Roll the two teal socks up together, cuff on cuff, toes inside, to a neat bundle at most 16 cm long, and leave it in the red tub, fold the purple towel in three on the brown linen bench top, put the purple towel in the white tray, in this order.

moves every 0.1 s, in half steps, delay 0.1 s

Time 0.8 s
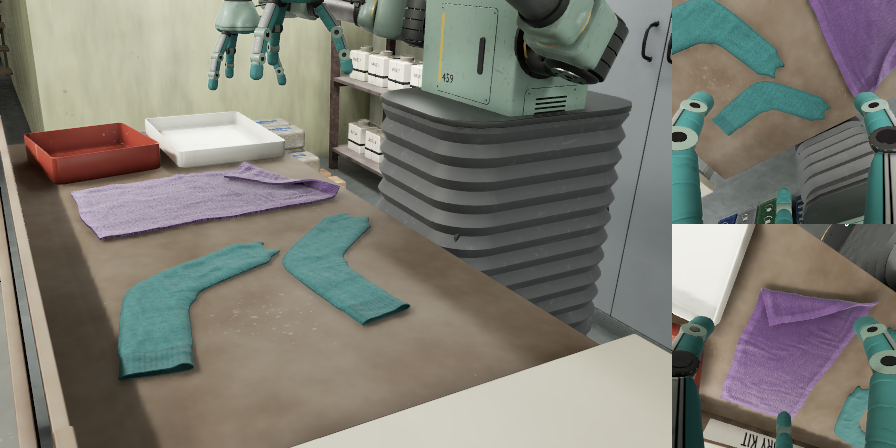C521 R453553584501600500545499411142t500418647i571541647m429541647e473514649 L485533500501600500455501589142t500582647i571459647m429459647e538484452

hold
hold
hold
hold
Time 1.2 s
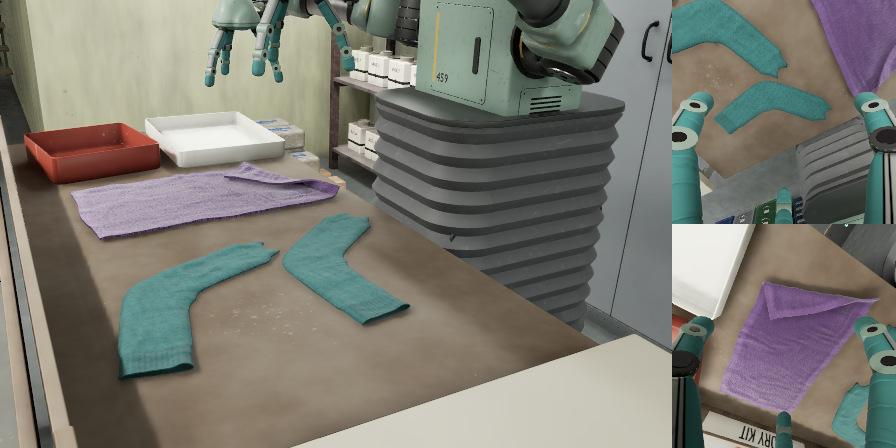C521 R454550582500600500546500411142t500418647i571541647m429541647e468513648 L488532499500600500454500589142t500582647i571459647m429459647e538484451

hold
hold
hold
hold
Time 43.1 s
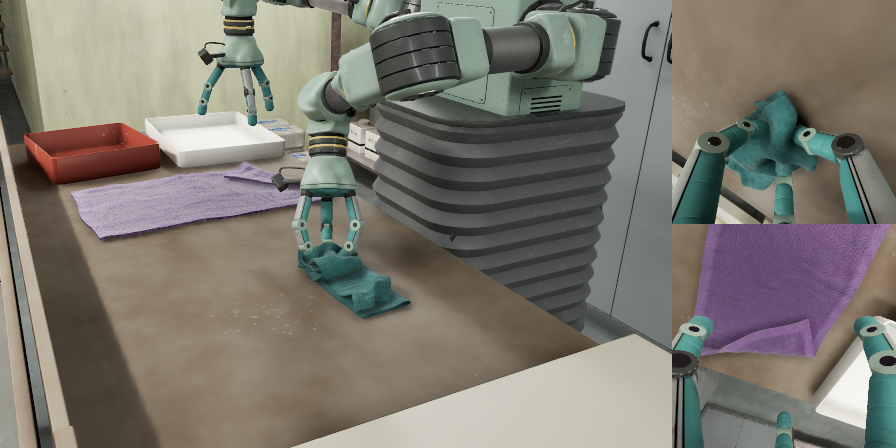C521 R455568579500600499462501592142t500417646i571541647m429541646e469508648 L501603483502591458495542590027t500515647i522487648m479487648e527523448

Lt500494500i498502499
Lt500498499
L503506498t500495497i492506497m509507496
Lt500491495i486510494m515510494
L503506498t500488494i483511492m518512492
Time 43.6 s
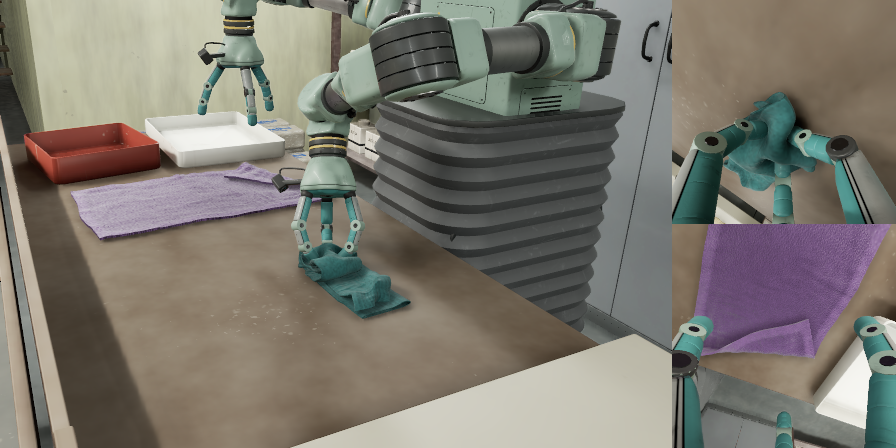C521 R455568579500600499462501593142t500417646i571541647m429541646e469508648 L501603483502591458495543590025t500511647i522486647m479486648e527523448

hold
hold
L503504501
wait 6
L502490496511496503500
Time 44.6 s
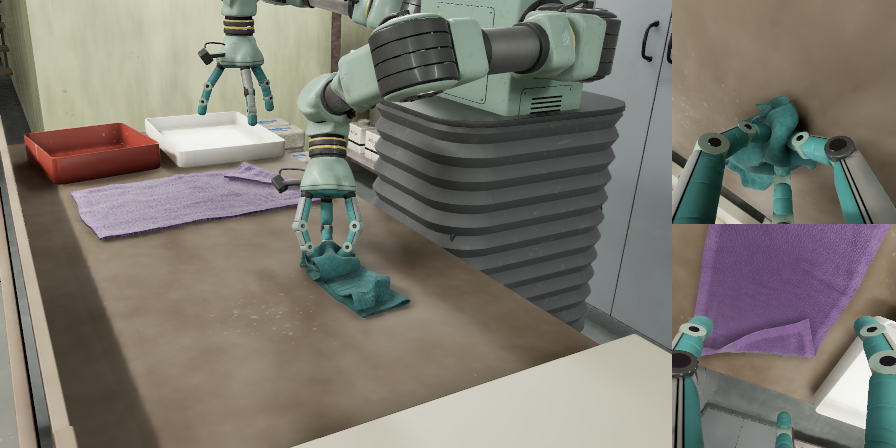C521 R455568579500600499462501592142t500417646i571541647m429541646e469508648 L501603483503590457495543590018t500507645i518487646m482488647e527523449

L503482493522492505500
L504472488532488506500
L506464487538484507500i488509494
L507456484540482508500
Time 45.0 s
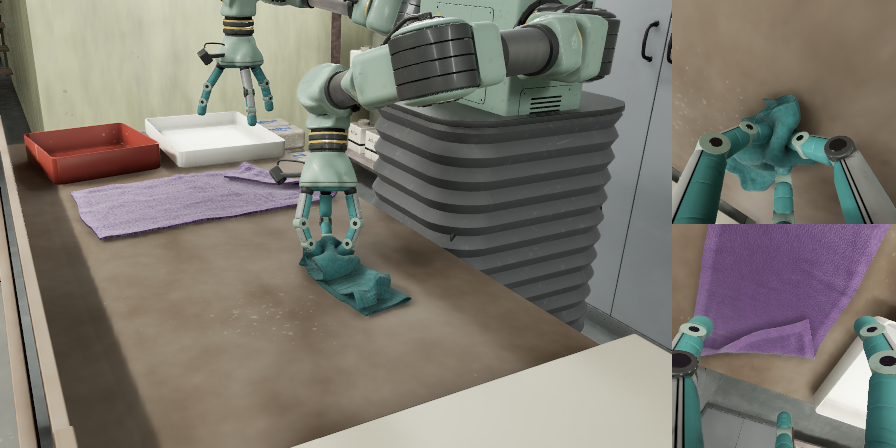C521 R455568579500600499462501593142t500417646i571541647m429541646e469508648 L501600482502595470489530595016t500508645i517489646m483490646e532523443

L507454484540480508500
L505456482539480509500
L505456478540480510500
L506460475539480513500
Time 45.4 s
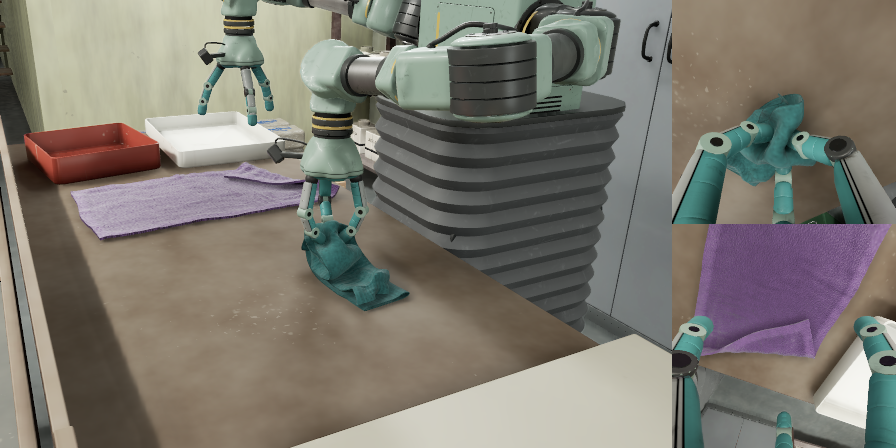C521 R455568579500600499462501592142t500417646i571541647m429541646e469508648 L502592480499600495476504597015t500508645i517490646m484490646e547525431

L509462473537478514500
L512470471536478515500
L514476470536480515500
L516486469537480517500
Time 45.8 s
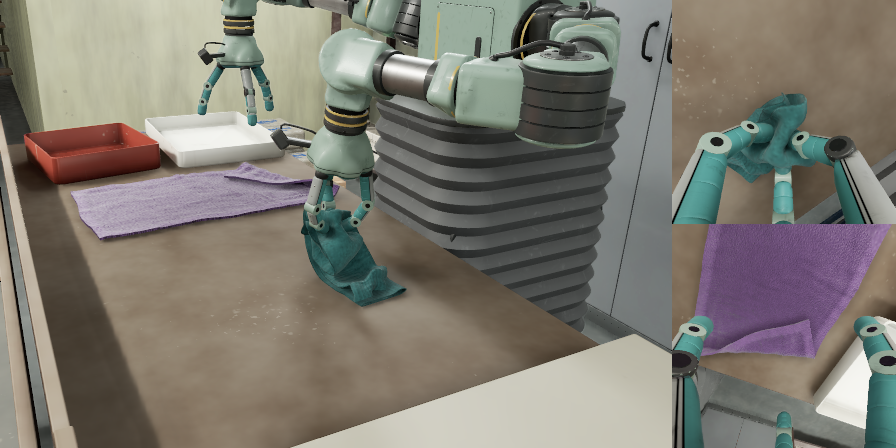C521 R455568578500600499462501592142t500417646i571541647m429541646e469508648 L503586475489598518464479591015t500508645i517490645m485490646e563529422

L520492468536480520500
L522498467534478521500
L525502468534480521500
L525508468534480521500
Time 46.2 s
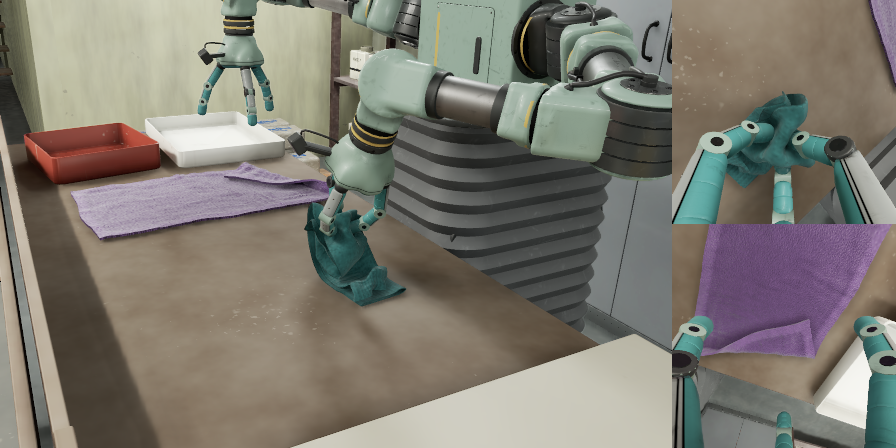C521 R455568578500600499462501592142t500417646i571541647m429541646e469508648 L506585470474589537457454578014t500508645i517490645m485490646e583535418

L525514468534480521500
L525516468534480524500
L524518471534480524500
L524522471532480525500
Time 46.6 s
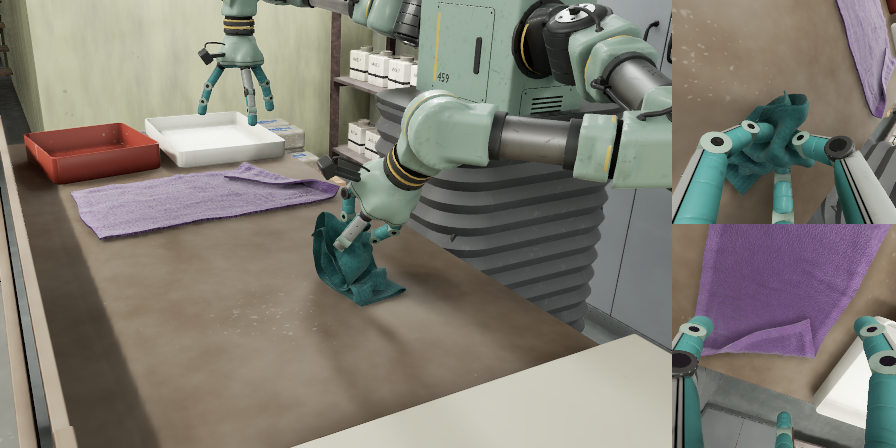C521 R455568578500600499462500593142t500417646i571541647m429541646e469508648 L510587464457574551456433560014t500508646i517491645m485490646e602540417

L522524472532480525500
L520524476528480522500
L516524480524482520500
L512520485520488516500
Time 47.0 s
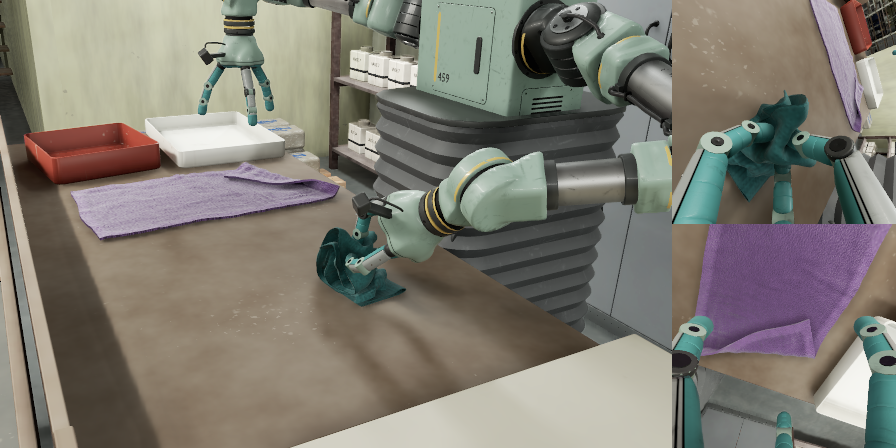C521 R455568578500600500462500593142t500417646i571541647m429541646e469508648 L513591459440556557461417540014t500508646i517491645m486490646e616542419

L510514489513490513500
L506506494508494509500
hold
L501498502
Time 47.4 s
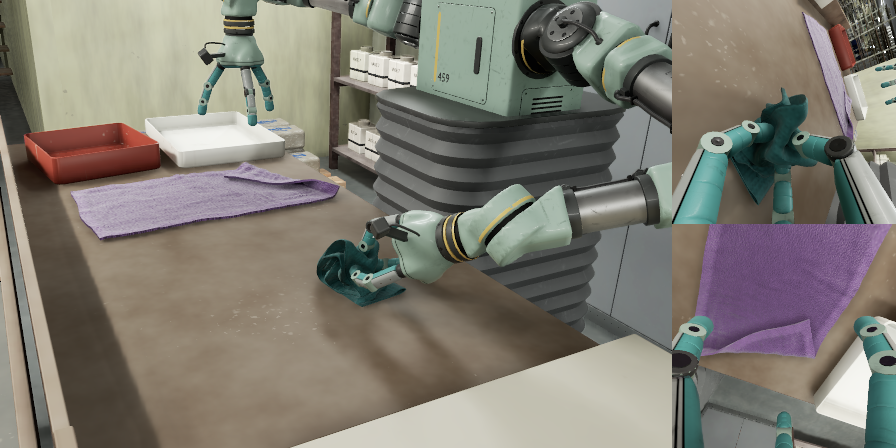C521 R455568578500600500462500593142t500417646i571541647m429541646e469508648 L514594457433546558465411531014t500508646i517491645m486490646e621543421

hold
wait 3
L499498503
hold
hold
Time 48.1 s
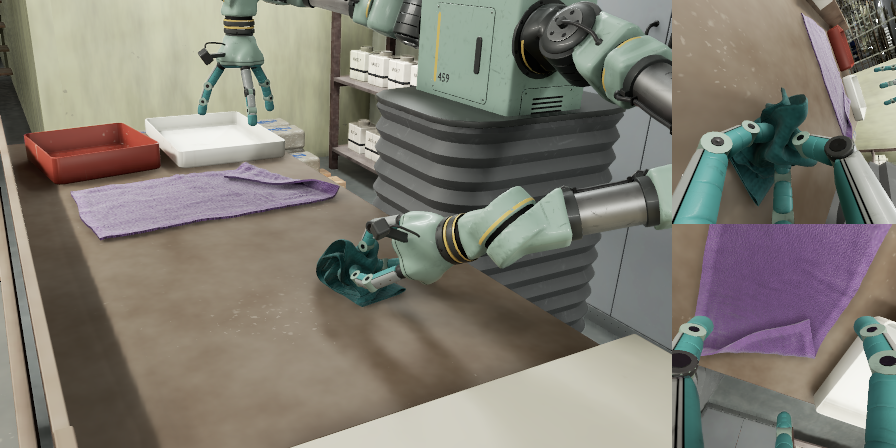C521 R455568578500600500462500592142t500417646i571541647m429541646e469508648 L514594457433546558466411531014t500508646i517491645m486490646e621544421

hold
L504496500499500498500m511508494
R505498497 L508496497498500497500t500500498i495503497m504504496
R514500477500498500500 L510496496497500495500t500518501i507495500m491497500
R527502450 L510496496t500522501i516490501m482491501
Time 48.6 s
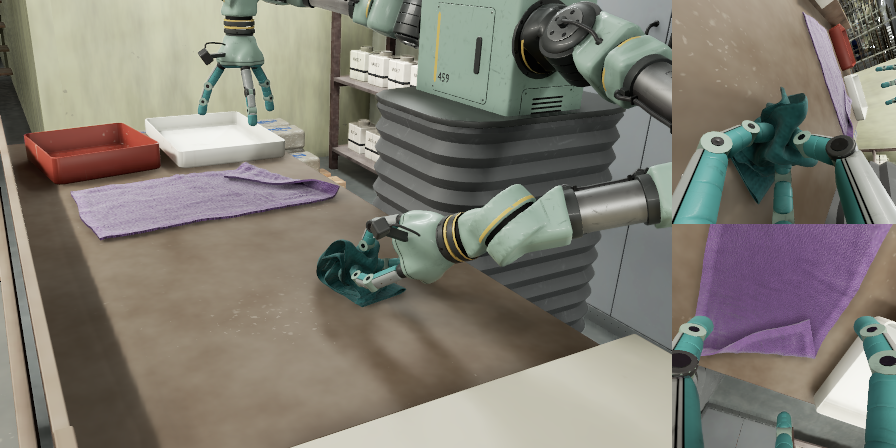C521 R456568578500600500462500592142t500417646i571541647m429541646e469508648 L515594457433547558464412531016t500511646i517491645m485490645e621543421

R540504418500496500500 L507496496498500497500t500527500i517490501m481489501
R549506398500494500500 L510496494497500495500t500517500i512493501m487493501
R556508387500494500500 L518494487492500491500t500508500i505497500m495497500
R557508384500494500500 L527490478489500486500
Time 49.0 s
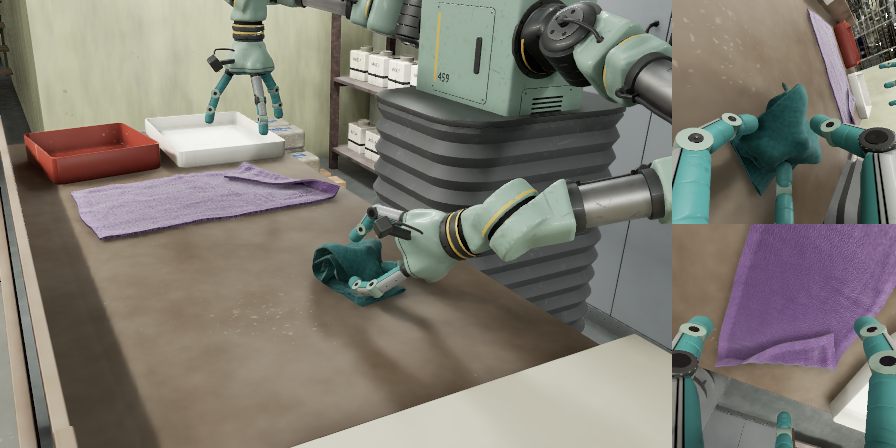C521 R463569562500600500459500591142t500417646i571541647m429541646e463507635 L516594456435550557462414533061t500539646i533481646m466481647e621542421

R560506384500494500500 L538482467482500478500
R558506386498494501500 L546478457477500472500
R558506386497494499500 L548474449474498467500
R557508384497494499500 L546472445474496467500
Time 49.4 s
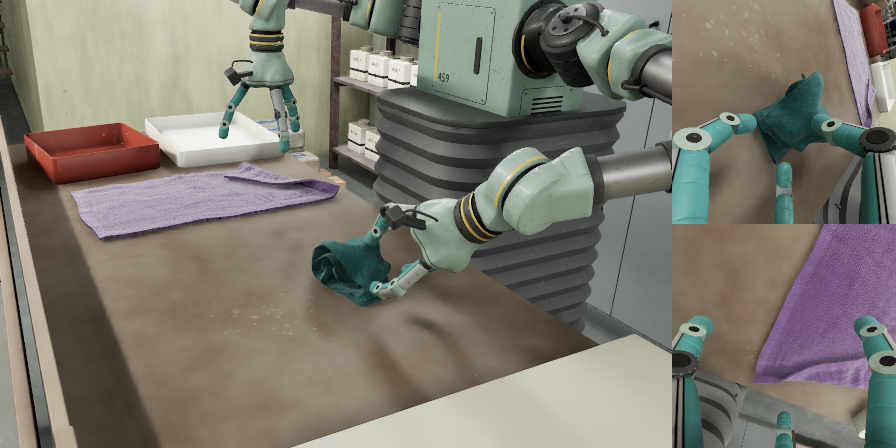C521 R473571540500600500456499590142t500417646i571541647m429541646e458507612 L523591449443566550450425542062t500539647i534480646m466481647e625535421

R557508384499494498500 L542468443473494465500
R556508387500494500500 L541468441475494464500
R556506387500494500500 L539468442475494464500
R556506387498494501500 L539468442475494464500
